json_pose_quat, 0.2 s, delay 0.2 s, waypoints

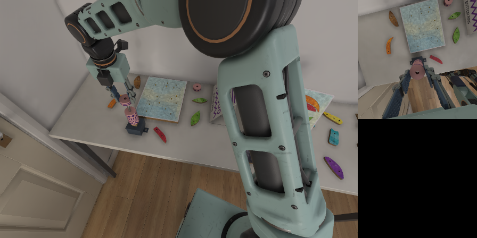R 274 520 229, 9 3 -100, 29 -96 0, 45. Base. Camera -17 166 721, 49 23 -84, 43 -90 0
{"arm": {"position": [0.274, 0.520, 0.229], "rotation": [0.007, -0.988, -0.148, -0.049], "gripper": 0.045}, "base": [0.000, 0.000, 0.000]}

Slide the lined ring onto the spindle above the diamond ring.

{"arm": {"position": [0.273, 0.520, 0.225], "rotation": [0.010, -0.988, -0.149, -0.050], "gripper": 0.039}}
